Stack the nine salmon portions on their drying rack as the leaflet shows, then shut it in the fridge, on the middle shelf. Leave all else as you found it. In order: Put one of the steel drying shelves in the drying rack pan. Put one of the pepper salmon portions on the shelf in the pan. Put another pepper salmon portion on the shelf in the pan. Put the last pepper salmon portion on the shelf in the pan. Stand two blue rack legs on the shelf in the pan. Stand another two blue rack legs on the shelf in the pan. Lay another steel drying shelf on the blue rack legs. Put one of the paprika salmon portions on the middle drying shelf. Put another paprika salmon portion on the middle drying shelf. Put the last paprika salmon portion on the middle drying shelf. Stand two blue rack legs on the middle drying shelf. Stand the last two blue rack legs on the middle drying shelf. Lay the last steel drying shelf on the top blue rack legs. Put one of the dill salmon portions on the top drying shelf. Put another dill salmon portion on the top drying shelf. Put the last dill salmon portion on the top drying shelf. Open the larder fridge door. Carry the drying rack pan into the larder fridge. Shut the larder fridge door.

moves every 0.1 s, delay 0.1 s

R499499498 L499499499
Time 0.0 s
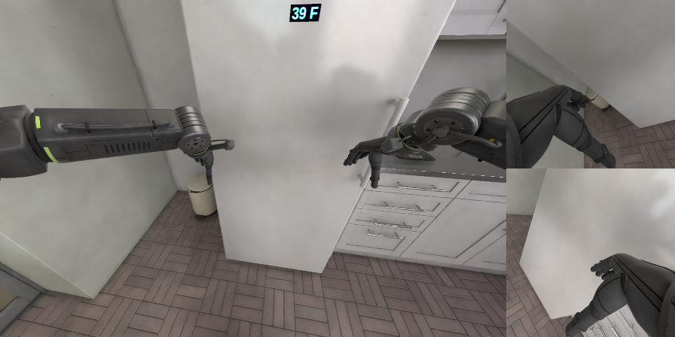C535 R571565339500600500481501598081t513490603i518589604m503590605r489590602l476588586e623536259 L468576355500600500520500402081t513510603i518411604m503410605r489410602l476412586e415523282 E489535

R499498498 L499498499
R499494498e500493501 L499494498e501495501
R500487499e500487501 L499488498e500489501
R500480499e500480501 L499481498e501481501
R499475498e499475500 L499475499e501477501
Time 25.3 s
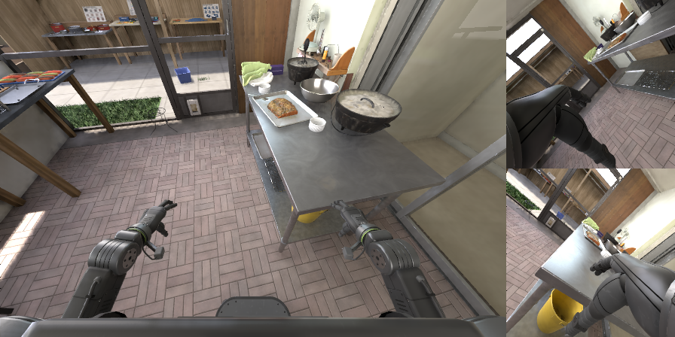C549 R574638313497594534492466594081t513489603i520589604m505590605r491534555l482532550e585614203 L429638313503594534492534406081t513511603i520411604m505410605r491467555l482467551e416614204 E500549

B518510538
B521512546
B524514555
B527516562
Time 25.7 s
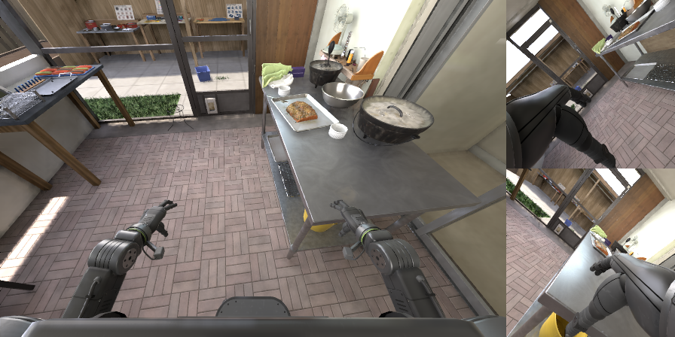C549 R574638312497594534492466594081t513489603i520589604m505590605r491534555l482532550e585614203 L429638313503594534492534406081t513511603i520411604m505410605r491467555l482467551e415614204 E500549

B530518568
B532519572
B534521576
B535522579
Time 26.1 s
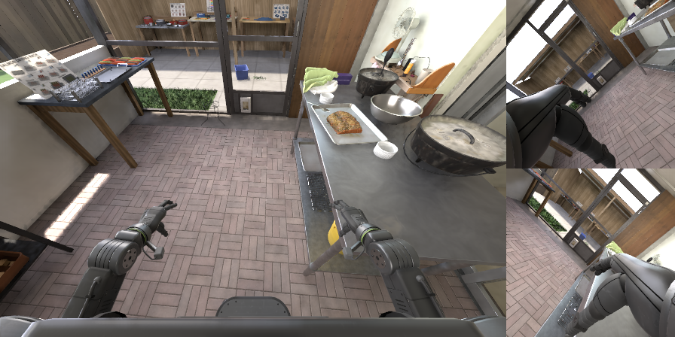C549 R574638312497594534492466594081t513489603i520589604m505590605r491534555l482532550e585614203 L429638313503594534492534406081t513511603i520411604m505410605r491467555l482467551e415614204 E500549

B535522580
B535521580
B534521579
B533520576
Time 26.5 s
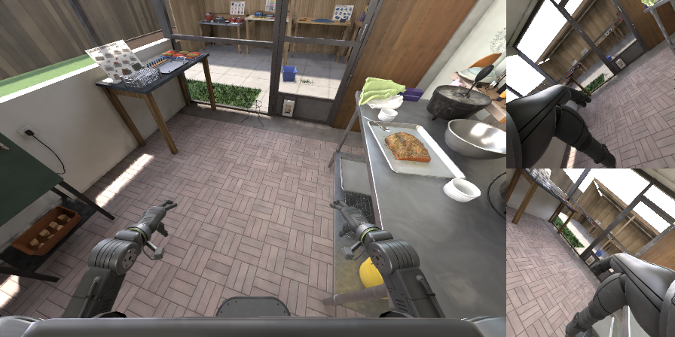C549 R574638312497594534492466594081t513489603i520589604m505590605r491534555l482532550e586614202 L429638313503594534492534406081t513511603i520411604m505410605r491467555l482467551e416614203 E500549

B532519572
B530518567
B527516561
B524514554
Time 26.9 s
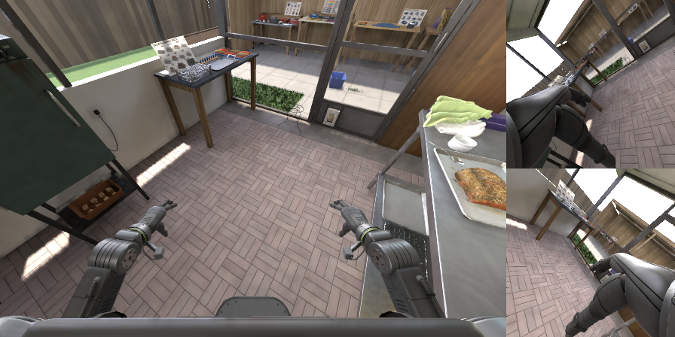C549 R574638312497594534492466594081t513489603i520589604m505590605r491534555l482532550e586614202 L429638313503594534492534406081t513511603i520411604m505410605r491467555l482467551e416614203 E500549

B521512546
B517510538
B512507528
B508504518
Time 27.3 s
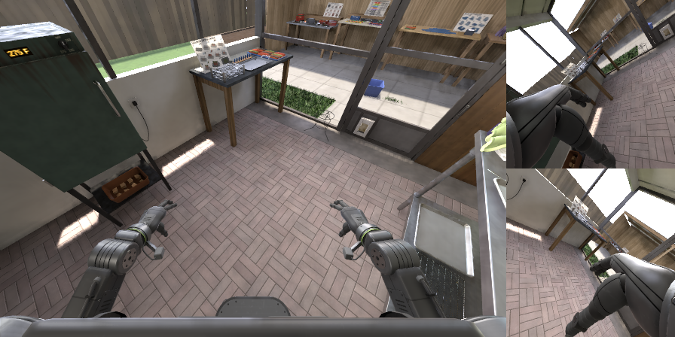C549 R574638312497594534492466594081t513489603i520589604m505590605r491534555l482532550e586614202 L429638313503594534492534406081t513511603i520411604m506410605r491467555l482467551e416614203 E500549

B504502508
B502500502
B504497501
B508494502
